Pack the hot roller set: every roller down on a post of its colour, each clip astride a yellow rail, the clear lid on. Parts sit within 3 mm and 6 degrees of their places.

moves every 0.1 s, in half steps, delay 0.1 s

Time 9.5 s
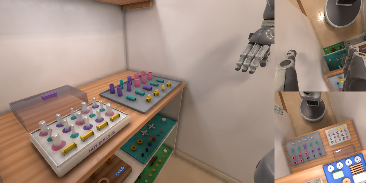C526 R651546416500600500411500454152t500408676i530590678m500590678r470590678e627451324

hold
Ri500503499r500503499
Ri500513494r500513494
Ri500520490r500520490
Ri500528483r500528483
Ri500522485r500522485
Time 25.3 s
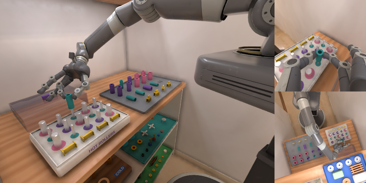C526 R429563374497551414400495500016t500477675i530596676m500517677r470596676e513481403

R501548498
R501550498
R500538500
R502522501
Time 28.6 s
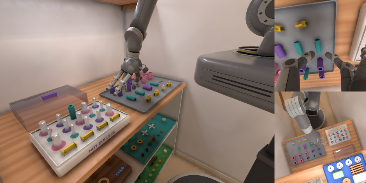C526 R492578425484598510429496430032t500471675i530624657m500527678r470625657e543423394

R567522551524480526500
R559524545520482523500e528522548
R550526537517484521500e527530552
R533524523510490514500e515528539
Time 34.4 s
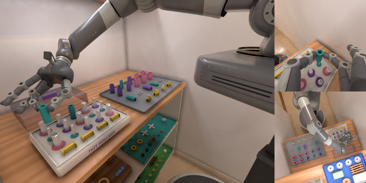C526 R423557343499551414400494498016t500477675i530594676m500517677r470595677e510473397

hold
R502502501
hold
hold
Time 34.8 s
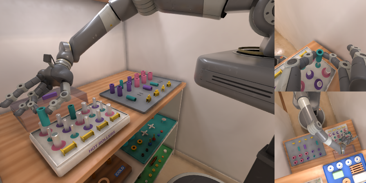C526 R423559342497550413400493499016t500477675i530594676m500517677r470595677e510475397

R500500500
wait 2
R499504502501500498500
R498508503502502497500
R497516501
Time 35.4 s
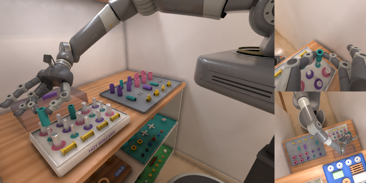C526 R422559343497550413400493499016t500477675i530594676m500517677r470595677e510475397

R497524501501500498500t500514495m500483494
R499534502
R500542500
R501548498
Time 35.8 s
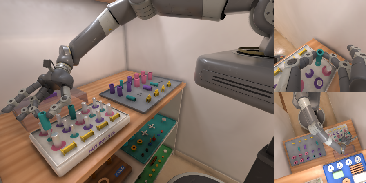C526 R422564343498551414400495500016t500478675i530594676m500517678r470595677e508479396

R500548500
R502536501
R502520501
R500508500
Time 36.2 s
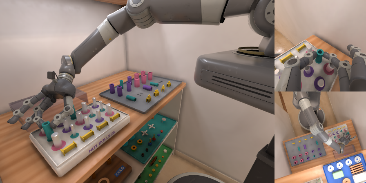C526 R422574343498551414400495500016t500478675i530594676m500518678r470595677e507486395

hold
hold
R500502500t500509497m500486495
Rt500503499m500495499
R500504500t500499500m500501500
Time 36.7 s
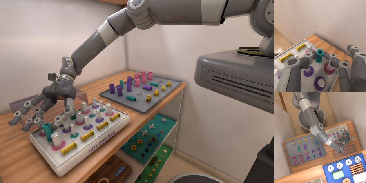C526 R422575343497551414400495500017t500478675i530594676m500518678r470595677e507487395

R500502500t500498500m500502500
R500490500t500497500m500503500
R500472500t500496500m500504500
R505450503503500499500t500487500i500515492m500514500r500515492
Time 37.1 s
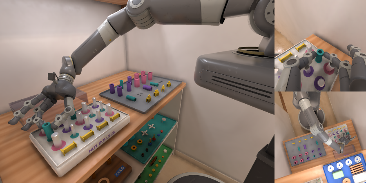C526 R422574343497551414400495500022t500475675i530594676m500521678r470595677e507487395

R511438512506498499500t500484500i500520489m500518500r500519489
R527446531512492501500t500487500i500522486r500519489
R545468548519488501500i500515489r500516489
R560488565528486502500i500511491r500511491
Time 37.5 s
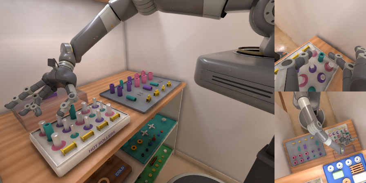C526 R426563348500557418400495496053t500461676i530615665m500538678r470615665e510474397

R569504576532482503500r500507494
R571510580534480504500i500504497r500505496
R571512580534482504500
R574512579534482506500i500501499
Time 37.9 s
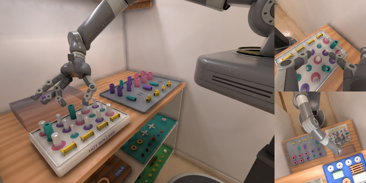C526 R441564364506575434402494483057t500459676i530624657m500539678r470623659e516459399

R576512581534480506500
R574512579535480509500
R574512579535482509500
R575512578534482511500i500501500
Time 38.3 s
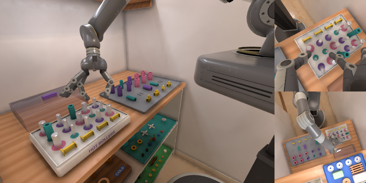C526 R457567382508589455405493469057t500459676i530624657m500539678r470625657e525444399

R576512581533482513500
R574512579533482513500
R574514579533484513500
R575514575530484516500
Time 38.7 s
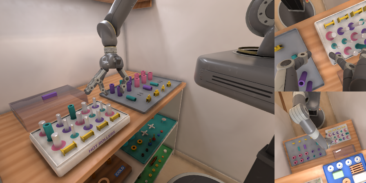C526 R471570399503597476410492457057t500459676i530625656m500539678r470625657e535432397

R577512579529482517500
R577512579531482519500
R577514579531484519500
R575514578528484519500
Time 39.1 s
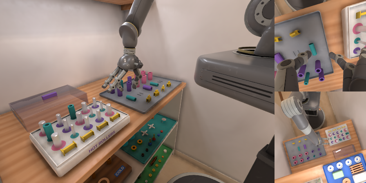C526 R489573419490599500419492442057t500459676i530625657m500539678r470625657e546423396

R576514581527484521500
R579516580526484522500
R577516579525484524500
R577516579525484524500
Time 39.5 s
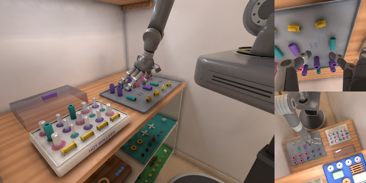C526 R506577437473595517428492431057t500459676i530625657m500539678r470625657e555421400

R575518578524486526500e564526558
R566520569520488523500e570536564
R554522556516490518500e560540558
R532520534511492512500e536532539
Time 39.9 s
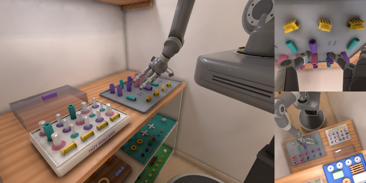C526 R520580453454585527437491423057t500459676i530625657m500539678r470625657e569426412

R515516517505496506500
R506510509
R503504502
hold
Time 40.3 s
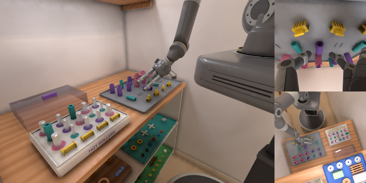C526 R523583456450582529440491420057t500459676i530625657m500539678r470625657e574431418

hold
hold
R500510500t500504500m500495500
R500520500
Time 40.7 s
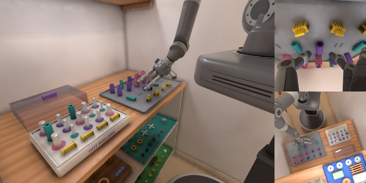C526 R523583456450582529440492421057t500459676i530625657m500539678r470625657e574431418

R498530499t500505500m500495500
R498534499t500504500m500495500
R500530500t500504500m500495500
R502520501t500505500m500495500
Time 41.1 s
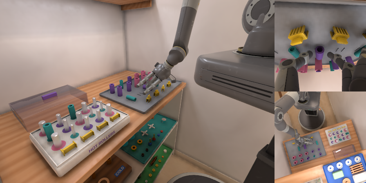C526 R523589456450582529440491421047t500463676i530625657m500534678r470625657e572436421

R501510498m500495500
Rt500504500m500495500
R500500500t500504500m500495500
Rt500504500m500495500
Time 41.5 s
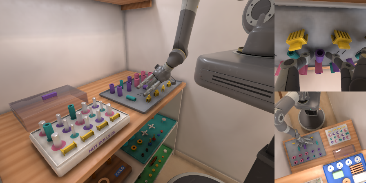C526 R523592456450582529440492421035t500468676i530625657m500527678r470625657e571438423

Rt500504500m500495500
Rt500504500m500495500
Rt500504501m500495500
Rt500502499m500495498r500499501
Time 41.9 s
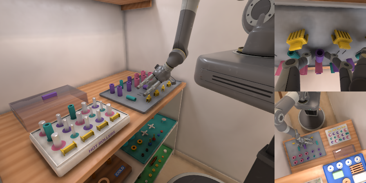C526 R523592456450582529440492421027t500472676i530625657m500523679r470625657e571438423

R500498500t500507498i500496503m500487495r500495504
R500488500t500512495i500492506m500480491r500493506
R497474498t500513495i500493506m500480492r500493506
R489456488497502498500t500514495i500492506m500480492r500492506
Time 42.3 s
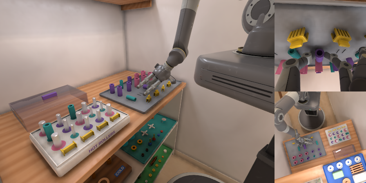C526 R523590456450582529440492421024t500473675i530619661m500521678r470620661e571437422

R478444475493506493500t500513496i500492506r500492506
R459448457488508485500i500492506r500492506
R441458441483510479500i500492505r500492505
R432468432481512475500i500492505r500492505
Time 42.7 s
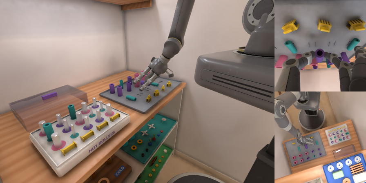C526 R517579449458587526436491424024t500473675i530611668m500521678r470611668e568426412

R429472427479514474500i500492505r500494504
R426472423476514474500i500492504r500493504
R426472423474516475500
R424472424474516475500i500496502r500498501
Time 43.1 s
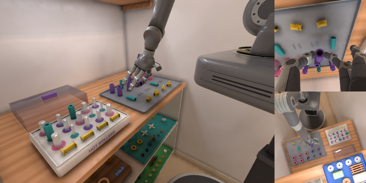C526 R502573433477596514427493433024t500473675i530600674m500521678r470602674e556419399

R423472421474514475500i500495502r500498501
R421472420472514476500e455518488
R423474421470516477500e452526496
R425474422469516479500
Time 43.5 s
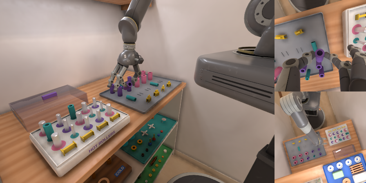C526 R486567415496600497418495443024t500473675i530595676m500521678r470599675e548420394

R425474422469516481500
R425476422469516481500
R425476422468516483500
R425476425467516485500
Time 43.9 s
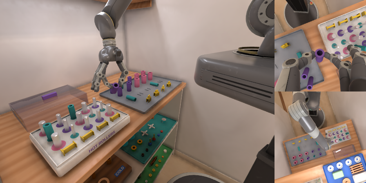C526 R473562400508597477412496453024t500473675i530594676m500521678r470599675e537428394

R428476424467516485500
R428476424467516485500
R428478424467516487500
R430478426466516489500
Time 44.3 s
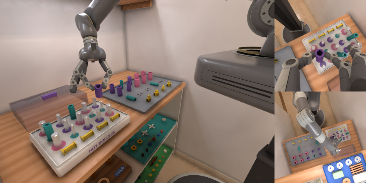C526 R455555380516586451406498466024t500473675i530594676m500521678r470599675e526440396

R431478424465518491500
R430478426465518491500
R433482428467518492500
R442494436470516494500
